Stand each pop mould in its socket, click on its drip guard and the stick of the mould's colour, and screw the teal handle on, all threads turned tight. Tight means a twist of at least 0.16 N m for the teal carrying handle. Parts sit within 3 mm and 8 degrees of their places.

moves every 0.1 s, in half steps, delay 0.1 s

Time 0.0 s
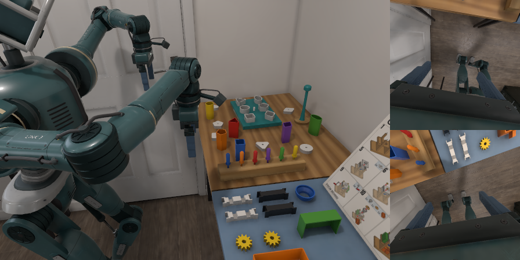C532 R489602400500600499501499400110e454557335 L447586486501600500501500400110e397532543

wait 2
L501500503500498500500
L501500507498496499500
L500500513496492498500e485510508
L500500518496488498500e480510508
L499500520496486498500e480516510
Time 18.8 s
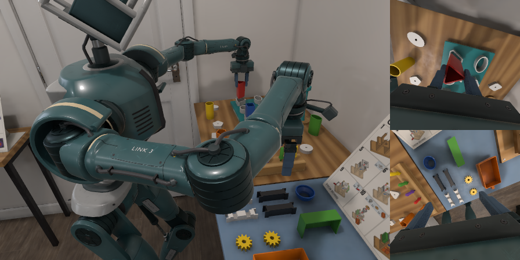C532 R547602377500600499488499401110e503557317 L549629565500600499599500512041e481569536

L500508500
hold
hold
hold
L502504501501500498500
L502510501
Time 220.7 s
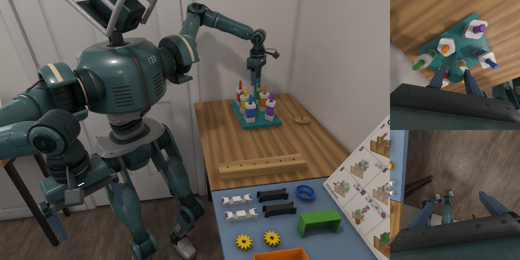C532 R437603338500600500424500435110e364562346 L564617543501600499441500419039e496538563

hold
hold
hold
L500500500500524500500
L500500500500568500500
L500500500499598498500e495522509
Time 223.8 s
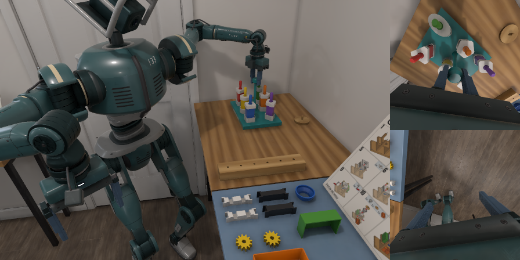C532 R437603338500600500424500435110e364562346 L564617543501600499546499411031e493556568

L502500499499582498500
L502500499500538500500
L502500499500510500500
hold
hold
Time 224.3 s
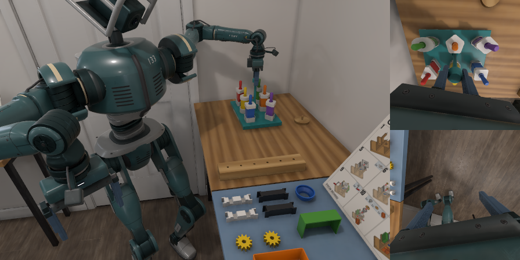C532 R437603338500600500424500435110e364561346 L564617543501600499490500401031e493557568

L500500500500498500513
hold
L500500500
hold
L500500500500476500500e496504502
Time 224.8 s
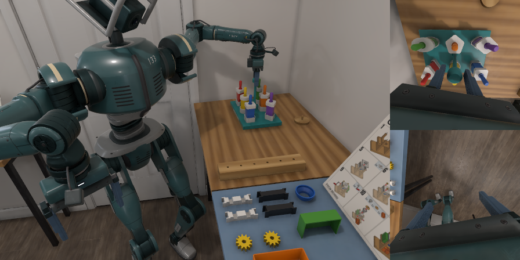C532 R437603338500600500424500435110e364561346 L564617543501600499490500401044e493557568

L500500500500432500500
L500500500500404500500e502498499
L500500500500396500500
L500500500500394500500
L500500500500394500500e500496500
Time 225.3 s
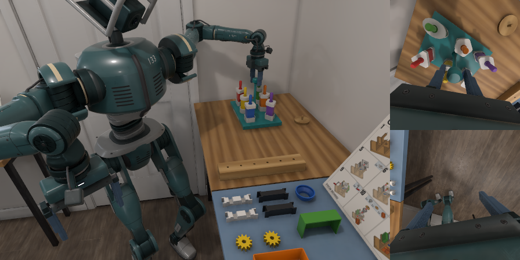C532 R437603338500600500424500435110e364561346 L564617543501600499552499415044e493556568

L500500500500392500500
L500500500498392501500
L500500500500394500500e499490498
L498500501500394500500
L498500501500392500500e497492499
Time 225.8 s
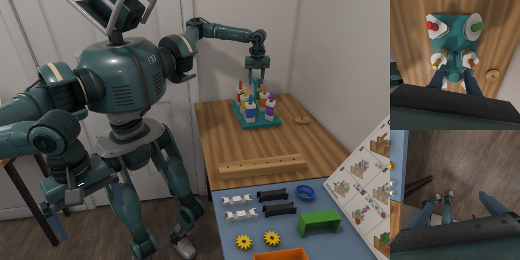C532 R437603338500600500424500435110e364561346 L564617543501600499600499500044e493554568

L500498500500394500500
L502500499500394500500e502494499
L500500500500394500500
L500500500500394500500
L500500500500394500500e501490497
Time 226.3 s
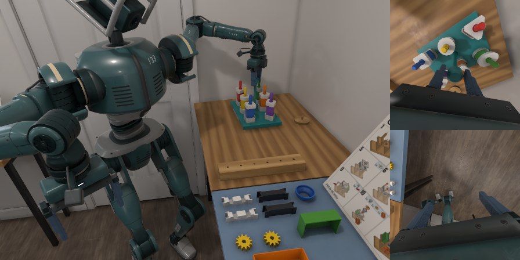C532 R437603338500600500424500435110e364561346 L564617543501600499551500586044e493551567

L500500500500394500500
L500500500500394500500
L500500500501394502500e501486497
L500500500498394501500
L500500500498418501500
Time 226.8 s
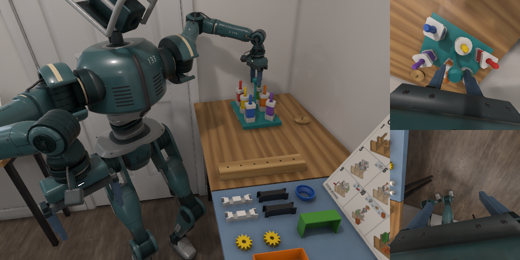C532 R437603338500600500424500435110e364561346 L564617543501600500454501589044e494547566

L500500500500460500500
hold
hold
L500500500500502500460
L500500500500500500460
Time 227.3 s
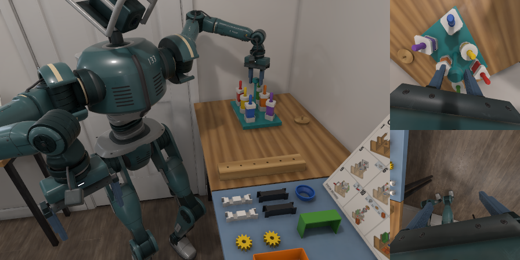C532 R437603338500600500424500435110e364561346 L564617543501600499424501565044e494546566

L500500500500500500460e499508503
L500500500500500500466
L500500500
hold
L500500500500524500500
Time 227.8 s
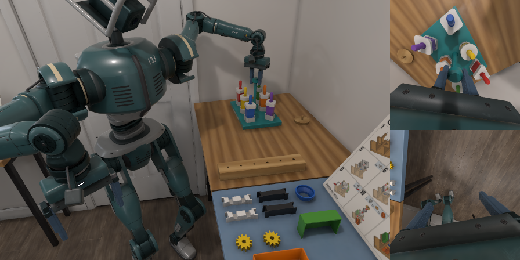C532 R437603338500600500424500435110e364561346 L564617543501600499424501565031e494547566

L500500500500566500500
L500500500500594500500e497512503
L500500500500602500500
L500500500500602500500e502518504
L500500500499602498500
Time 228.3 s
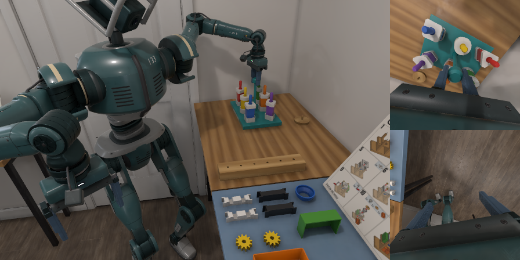C532 R437603338500600500424500435110e364562346 L564617543501600499477501597031e494548566

L500500500499602498500
L502500499499604498500e501514502
L502500499499604498500
L500500500499604498500
L500500500499602498500e499514503
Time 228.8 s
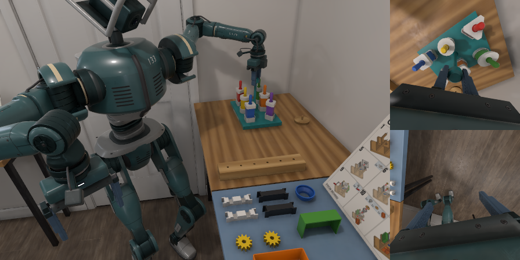C532 R437603338500600500424500435110e364561346 L564617543500600499569500572031e494552567

L502500499499602498500
L502500499499602498500
L502500499499602498500e495510502
L503500501499602498500
L503500501499602498500e495510502
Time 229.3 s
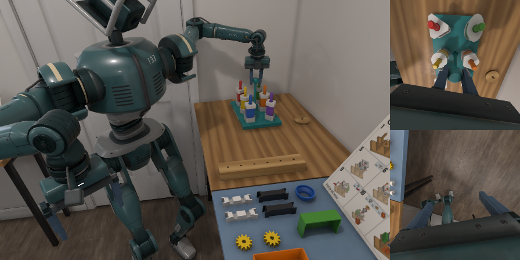C532 R437603338500600500424500435110e364561346 L564618543500600500599500483031e493554568

L502500499499602498500
L502500499499604498500e495510502
L502500499497604499500
L502500499497604499500e501512502
L502500499499582498500
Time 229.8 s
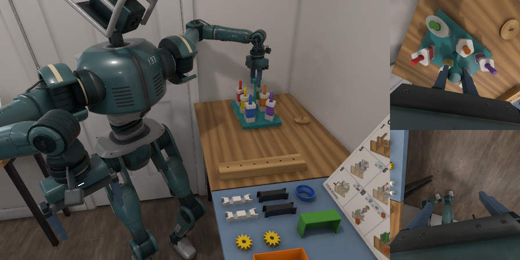C532 R437603338500600500424500435110e364562346 L564618543500600500541500409031e493556568

L502502499499540498500
hold
hold
hold
L500502500500504500515
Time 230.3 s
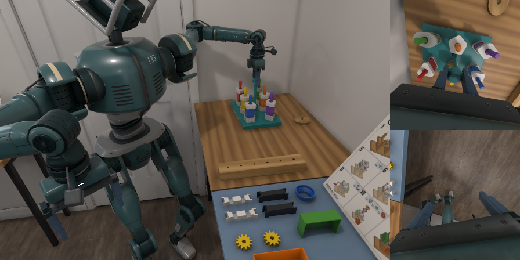C532 R437603338500600500424500435110e364561346 L564617543501600499506499400030e493557568

hold
L500502500
hold
hold
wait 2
L498476501
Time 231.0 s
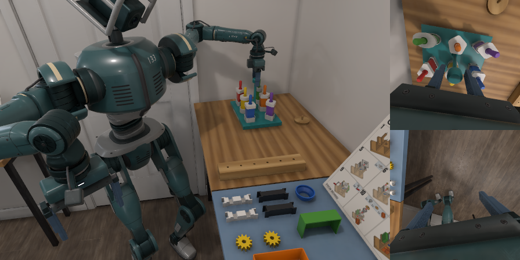C532 R437603338500600500424500435110e364561346 L564618543501600499505499400045e493557568

L496450500500498500500
L481436493501494502500
L463434486501490502500e473492503
L444446479500486500500e458494504
L435460477500484500500e449492503
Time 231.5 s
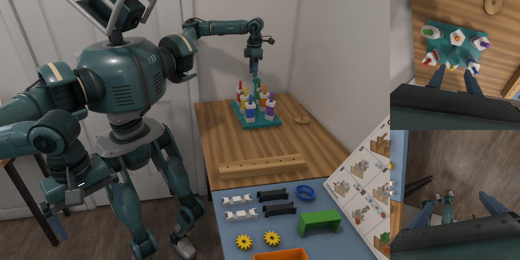C532 R437603338500600500424500435110e364561346 L558603541501600499510499401045e490555568

L445472481500486500500
L463484486498492501500
L481494493499496503500
hold
hold
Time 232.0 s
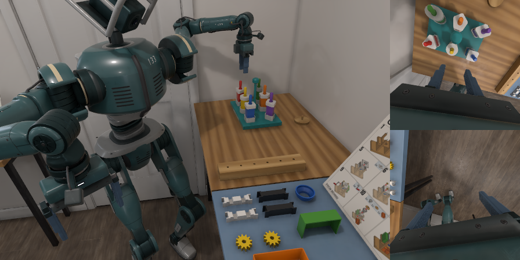C532 R437603338500600500424500435110e364562346 L547598537501600500519499402045e480553569

hold
hold
hold
hold
hold
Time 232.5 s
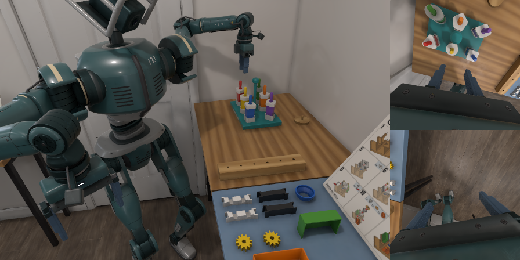C532 R437603338500600500424500435110e364562346 L548598537501600499519499402045e480553569

hold
hold
hold
hold
hold
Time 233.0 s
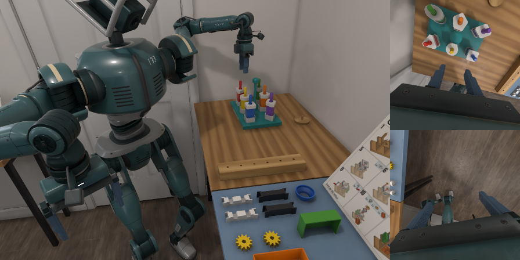C532 R437603338500600500424500435110e364562346 L548598537501600499519499402045e480553569

done
